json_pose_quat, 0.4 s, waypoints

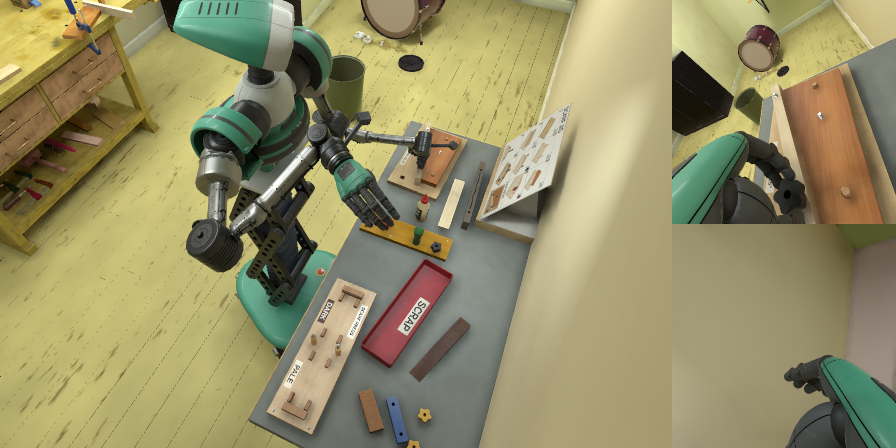R 479 -297 610, 81 -14 -57, 32 -71 63, 96, tips 15 -12 123, 21 106 124, 4 106 125, -13 107 122, -28 104 102. L 409 361 99, 5 1 -100, 34 -94 1, 29, tips 16 -25 124, 24 -69 125, 7 -69 125, -10 -43 56, -22 -42 51. Base. Camera 627 -888 1375, -25 54 -81, 91 42 0
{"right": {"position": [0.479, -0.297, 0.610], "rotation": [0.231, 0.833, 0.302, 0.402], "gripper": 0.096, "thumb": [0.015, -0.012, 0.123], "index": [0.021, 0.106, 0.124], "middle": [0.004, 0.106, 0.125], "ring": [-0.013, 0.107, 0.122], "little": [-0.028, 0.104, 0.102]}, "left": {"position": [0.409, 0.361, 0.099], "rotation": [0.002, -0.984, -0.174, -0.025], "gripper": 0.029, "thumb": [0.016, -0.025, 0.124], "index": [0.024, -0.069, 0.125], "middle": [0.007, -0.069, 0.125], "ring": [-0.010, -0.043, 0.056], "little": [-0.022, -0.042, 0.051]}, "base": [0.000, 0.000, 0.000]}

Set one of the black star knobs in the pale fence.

{"left": {"position": [0.409, 0.362, 0.096], "gripper": 0.014, "thumb": [0.017, -0.036, 0.121], "index": [0.023, -0.064, 0.124], "middle": [0.006, -0.063, 0.123], "ring": [-0.010, -0.044, 0.056], "little": [-0.021, -0.041, 0.052]}}
